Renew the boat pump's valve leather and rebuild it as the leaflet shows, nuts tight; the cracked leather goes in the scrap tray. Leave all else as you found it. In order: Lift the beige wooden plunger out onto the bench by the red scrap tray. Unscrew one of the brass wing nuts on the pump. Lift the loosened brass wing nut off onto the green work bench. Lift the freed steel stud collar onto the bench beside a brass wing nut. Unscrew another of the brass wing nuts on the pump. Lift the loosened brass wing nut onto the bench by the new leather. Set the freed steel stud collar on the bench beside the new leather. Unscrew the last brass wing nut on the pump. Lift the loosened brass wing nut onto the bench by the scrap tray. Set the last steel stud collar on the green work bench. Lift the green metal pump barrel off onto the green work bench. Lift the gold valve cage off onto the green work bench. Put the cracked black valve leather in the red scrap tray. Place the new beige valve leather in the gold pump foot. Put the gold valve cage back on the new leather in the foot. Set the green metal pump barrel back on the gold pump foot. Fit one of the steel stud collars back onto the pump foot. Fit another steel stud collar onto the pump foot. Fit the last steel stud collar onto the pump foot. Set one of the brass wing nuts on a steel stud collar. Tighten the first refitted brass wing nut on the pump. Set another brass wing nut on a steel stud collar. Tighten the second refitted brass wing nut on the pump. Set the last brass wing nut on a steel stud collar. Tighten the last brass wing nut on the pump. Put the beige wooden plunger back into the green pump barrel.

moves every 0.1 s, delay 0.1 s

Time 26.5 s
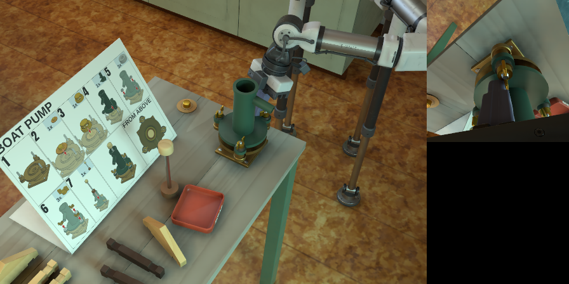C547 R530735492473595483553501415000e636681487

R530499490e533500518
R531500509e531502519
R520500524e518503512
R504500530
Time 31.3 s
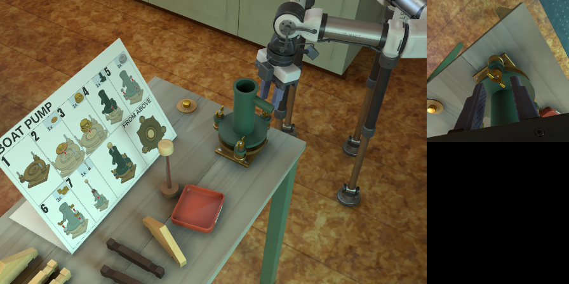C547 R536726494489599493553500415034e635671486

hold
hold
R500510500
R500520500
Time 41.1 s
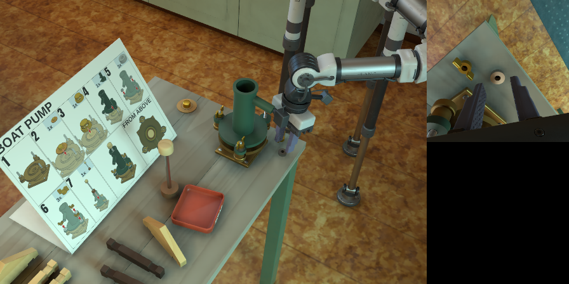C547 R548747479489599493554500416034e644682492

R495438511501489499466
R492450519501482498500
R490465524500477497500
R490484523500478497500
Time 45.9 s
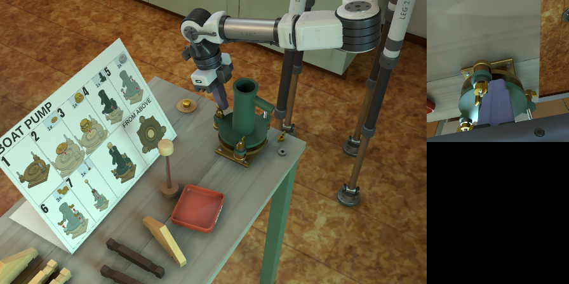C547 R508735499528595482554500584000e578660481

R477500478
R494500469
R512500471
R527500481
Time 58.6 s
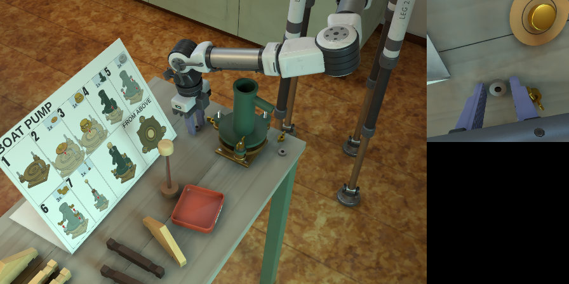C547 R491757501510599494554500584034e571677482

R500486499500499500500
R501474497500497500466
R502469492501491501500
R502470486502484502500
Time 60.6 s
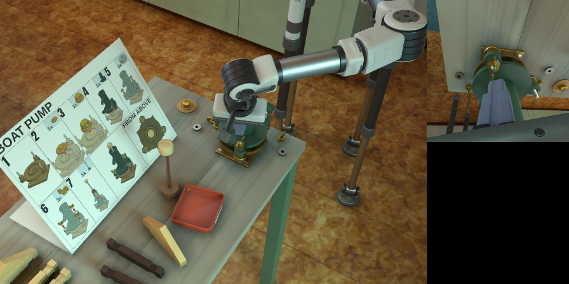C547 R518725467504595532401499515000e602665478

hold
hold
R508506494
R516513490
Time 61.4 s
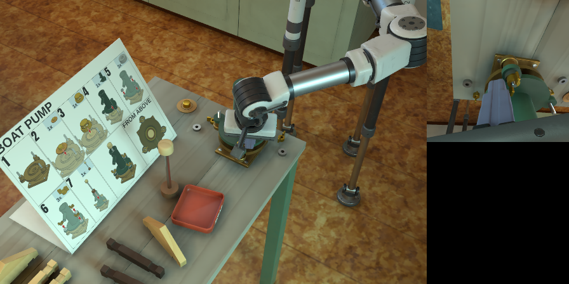C547 R524733464504595532401500513000e606668478

R495500522
R486500524
R475500515
R469500502
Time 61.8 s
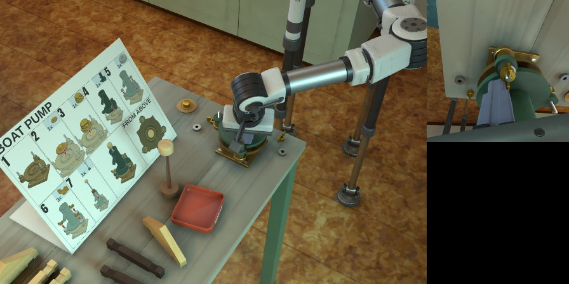C547 R522735472504595532401500513000e607669478

R473500485
R486500471
R505500469
R520500476500500500500
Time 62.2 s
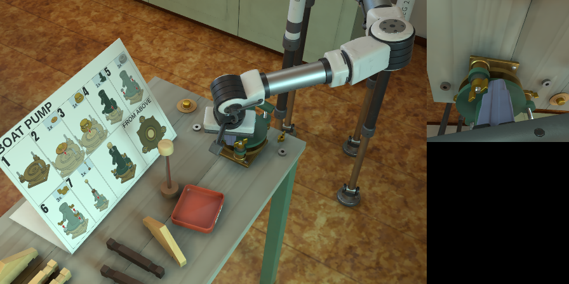C547 R513735467504595532401500513000e596670478

R531500491
R533500504
R524500520
R508500530
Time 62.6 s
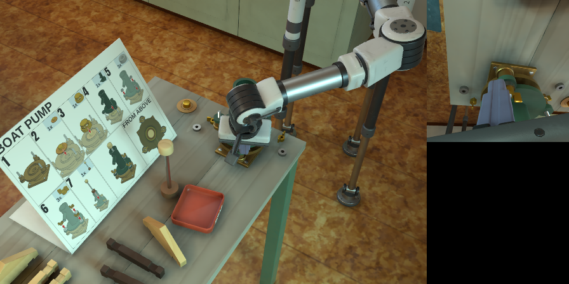C547 R523735463504595532401500513000e604669478

R489500530
R475499519
R469499503
R470500489
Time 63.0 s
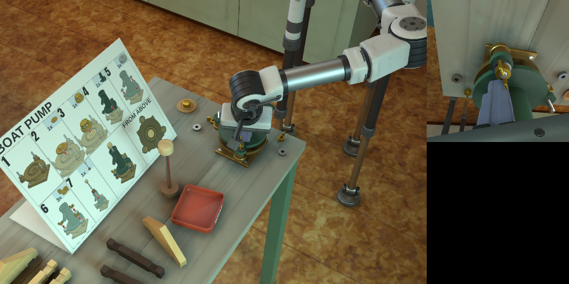C547 R521735472505595532401500513000e605668478

R482500476
R496500469
R515500473
R528500485
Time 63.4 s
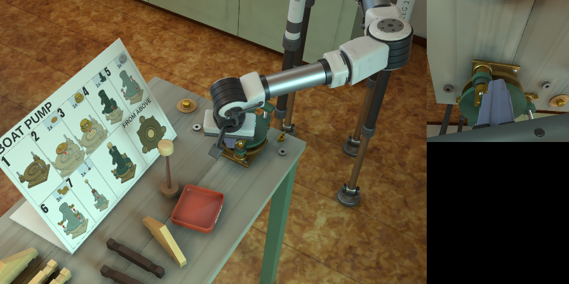C547 R513734465504594533401500513000e595669478

R532500503
R526500517
R512500529
R497500532
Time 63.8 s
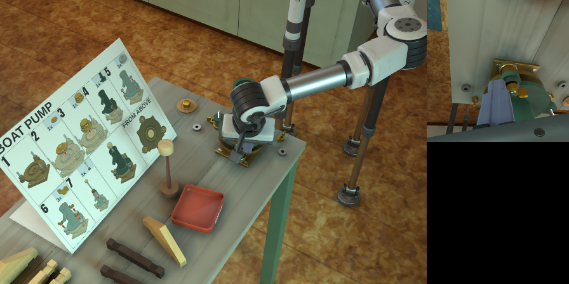C547 R524734464504595532401500513000e606668478

R481500524
R470500510
R470500492
R478500477
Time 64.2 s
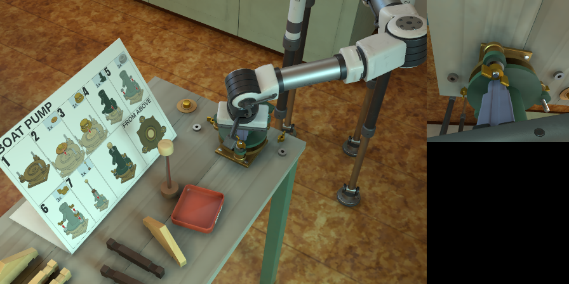C547 R518734473504595532401500513000e603668478

R495500469
R510500470
R524500481
R531499495e530500501
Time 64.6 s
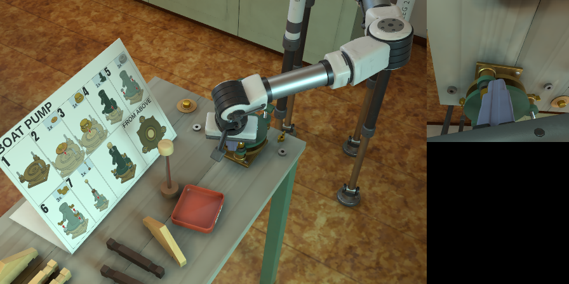C547 R515734463504594533401500513000e596669478

R528500512e533499502
R517500526e525499502
R499500531
R484500527
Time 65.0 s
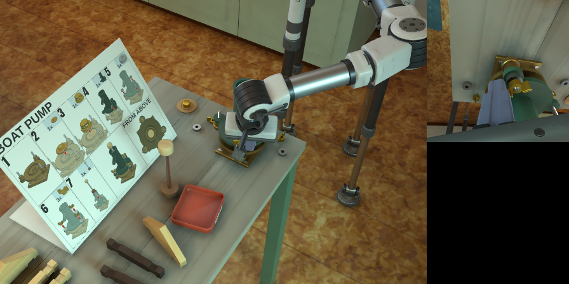C547 R525734466504595532401500513000e608668479

R471499514
R468499500
R474500484
R487501471
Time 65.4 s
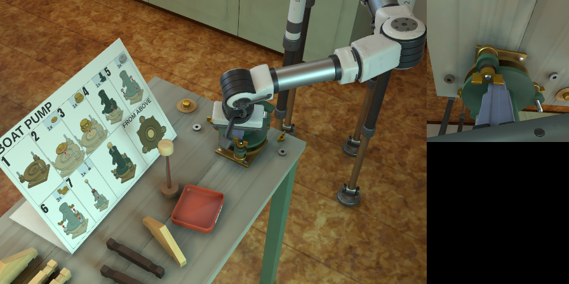C547 R516734472505595532401500513000e600668478

R506501470
R522500478
R532500492
R531500506
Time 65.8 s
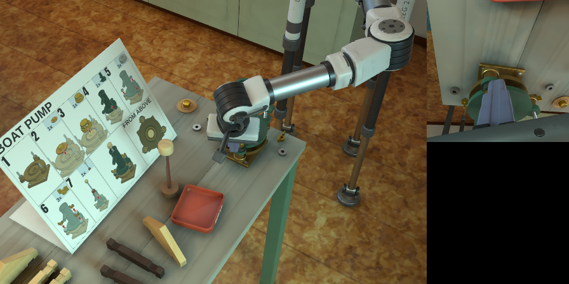C547 R516734462504594533401500513000e598669478

R519500521
R505499529
R492499524
R487500513
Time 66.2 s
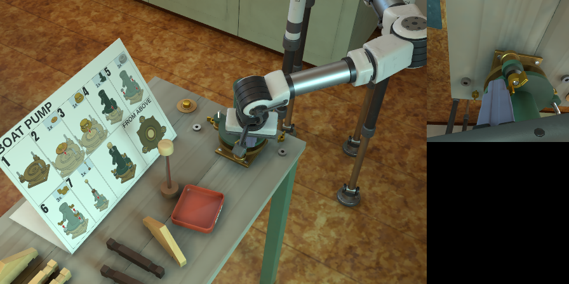C547 R525734469504595532401500513000e608668479

R495499504
R506497499
R508486496499500500500
R500477495496500501534
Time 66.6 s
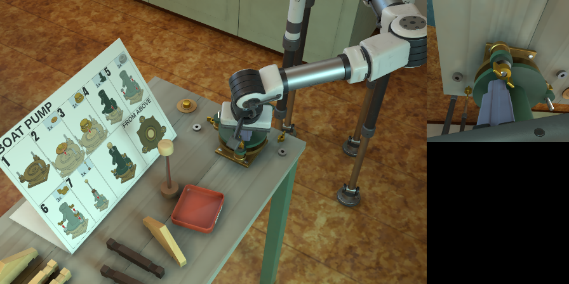C547 R523733472504595532401500513000e607667479

R490480490488500502500
R484490486481500502500
R487496489486500502500
R494499495494500501500
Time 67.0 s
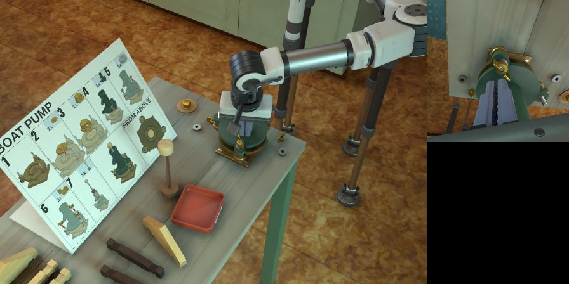C547 R520726468502598517401500513010e607660479

hold
R500500500
hold
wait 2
R500510500
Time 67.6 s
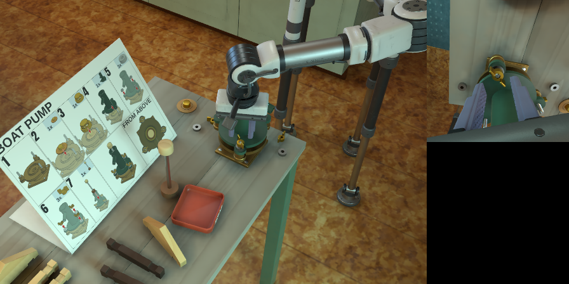C547 R519726467502599512401500513034e607659480

R500519500
R500521501
R500516501
R500509500
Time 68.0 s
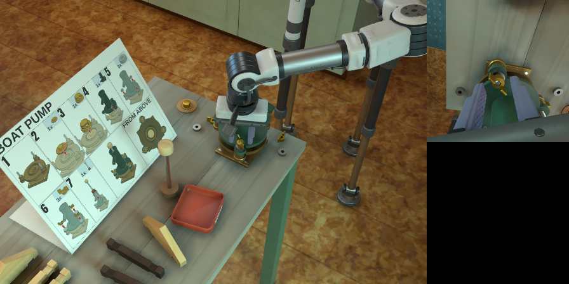C547 R519732467502599512401500513034e606662479

hold
hold
R500500500500500500466
hold
hold
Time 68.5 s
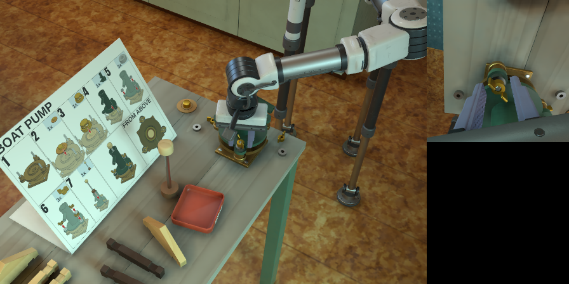C547 R519734467502599512401500513034e606663479

hold
hold
hold
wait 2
R500489500
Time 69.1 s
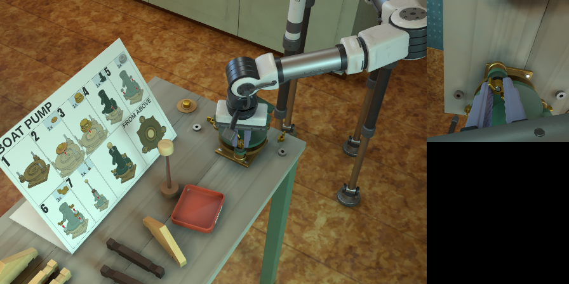C547 R519734467502599512401500513016e606663479

R500479499
R498472496
R497476491
R495496483
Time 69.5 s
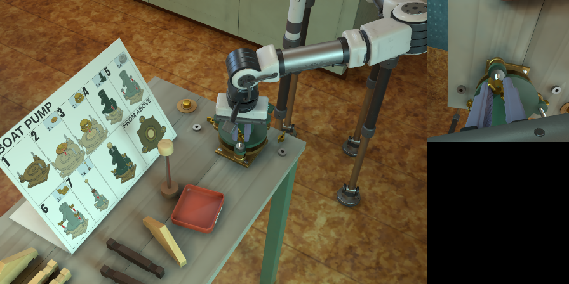C547 R519727466502599512401500513016e606659479

R495521478
R495545480
R496557486e489534496
R498559493
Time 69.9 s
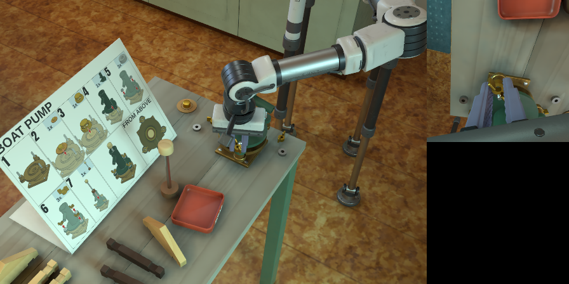C547 R516733459502599513401500513016e602663479

R500553497
R500537499
R500521500
R500509501
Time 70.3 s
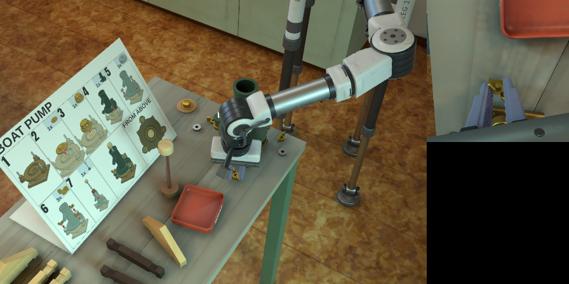C547 R516754457502599512401500513016e599675478

hold
hold
R500501500
R500501500500500500518
hold
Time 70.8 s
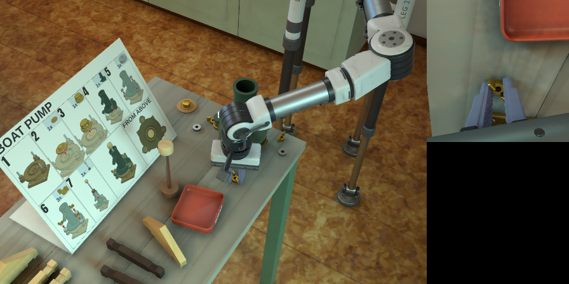C547 R516756457501599512401500513016e599676478

hold
hold
R500499500
hold
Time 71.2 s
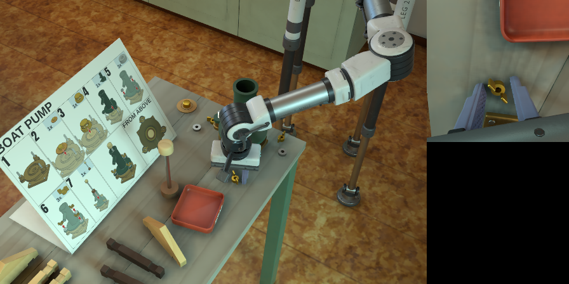C547 R516756457501599512401500513034e599676478

R500498500
R500491500
R500481500
R501470501
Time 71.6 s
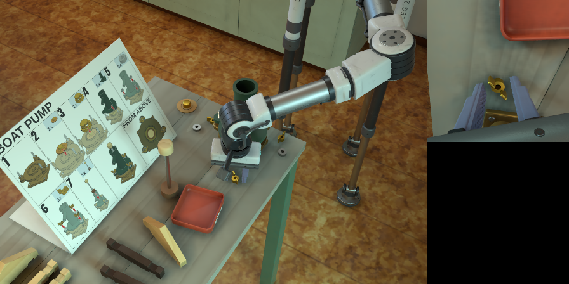C547 R516754457501599512401500513034e599676478

R501462502
R501452506
R502448512
R505456519
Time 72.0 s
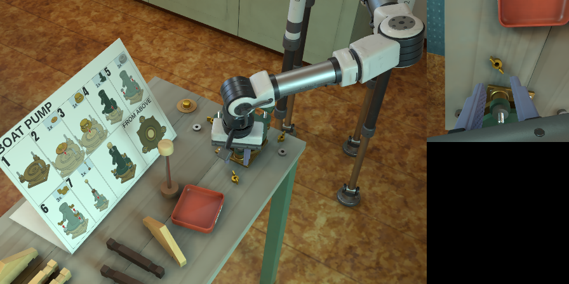C547 R516737458501599512401500513034e601667478

R507472522
R505493519
R503508511
R501510505
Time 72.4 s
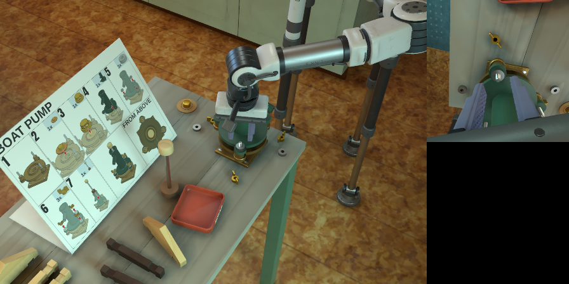C547 R519728466501599512401500513034e606660479

hold
hold
R500509500
R500518500
